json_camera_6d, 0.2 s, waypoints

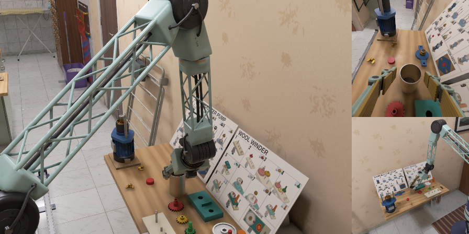R 11 232 1474, -20 38 90, 96 -10 25, 86. Base. Camera 913, 0 -92 -40
{"arm": {"position": [0.011, 0.232, 1.474], "rotation": [-0.187, -0.920, 0.345, 0.963, -0.102, 0.251], "gripper": 0.086}, "base": [0.000, 0.000, 0.000]}

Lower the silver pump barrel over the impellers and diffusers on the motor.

{"arm": {"position": [0.009, 0.246, 1.491], "rotation": [-0.189, -0.916, 0.353, 0.965, -0.106, 0.241], "gripper": 0.086}, "base": [0.000, 0.000, 0.000]}
